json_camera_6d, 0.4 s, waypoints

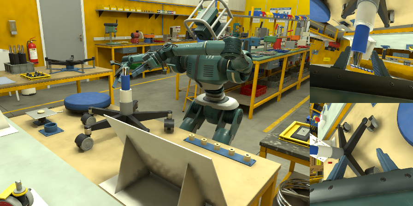R -237 -122 1513, -26 79 -56, -55 35 76, 71. L -104 -149 1228, -84 54 9, 9 31 -95, 51. Base. Camera 556, 1 -95 -30
{"right": {"position": [-0.237, -0.122, 1.513], "rotation": [-0.793, -0.504, -0.344, -0.552, 0.353, 0.756], "gripper": 0.071}, "left": {"position": [-0.104, -0.149, 1.228], "rotation": [0.540, 0.784, 0.307, 0.093, 0.306, -0.947], "gripper": 0.051}, "base": [0.000, 0.000, 0.000]}

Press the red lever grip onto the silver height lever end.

{"right": {"position": [-0.237, -0.122, 1.513], "rotation": [-0.792, -0.504, -0.344, -0.552, 0.352, 0.756], "gripper": 0.071}, "left": {"position": [-0.022, -0.044, 1.144], "rotation": [0.697, 0.531, 0.482, 0.303, 0.390, -0.869], "gripper": 0.051}, "base": [0.000, 0.000, 0.000]}
